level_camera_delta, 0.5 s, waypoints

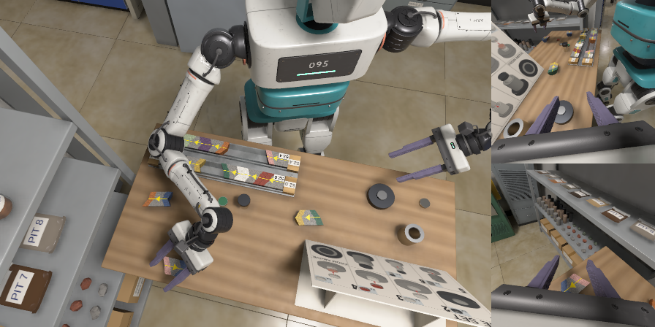R -247 941 73, -64 64 -43, -57 -1 82, 68. L 434 901 372, -76 64 -9, -12 0 99, 68. Base. Camera 1032, -2 92 39, 100 2 0

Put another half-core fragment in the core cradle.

R502507500500544500500 L500500500500500500500 B500500500
